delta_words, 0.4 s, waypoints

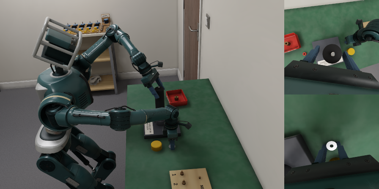R 80 1003 1114, 0 100 0, 3 0 -100, 33. L 33 782 1288, 46 87 -20, -40 0 -92, 76. Base. Camera 1015, -4 52 85, 100 8 0

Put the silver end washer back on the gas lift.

R left 1 up 62 away 5 close 33 L left 13 up 45 away 22 ccw 2 tipleft 3 B500500500
